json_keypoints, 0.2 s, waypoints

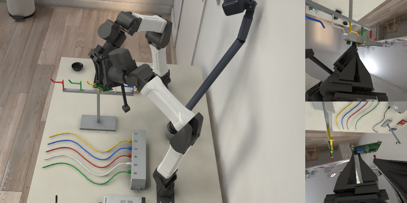R 343 7 320, 51 48 -71, -54 83 18, 13. L 323 53 347, 50 -70 -52, 85 50 15, 0. Camera 255 1144 1360, -8 -70 -71, -100 1 10
{"right": {"points": [282.0, -50.7, 405.4, 351.6, -6.2, 316.9, 334.0, 20.8, 322.8]}, "left": {"points": [263.0, 136.2, 409.2, 331.3, 57.7, 348.7, 314.3, 47.6, 345.8]}}

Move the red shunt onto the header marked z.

{"right": {"points": [282.2, -50.7, 405.6, 349.0, -2.1, 317.8, 336.8, 16.7, 321.9]}, "left": {"points": [264.5, 137.8, 406.5, 332.9, 59.4, 345.9, 315.8, 49.3, 343.0]}}
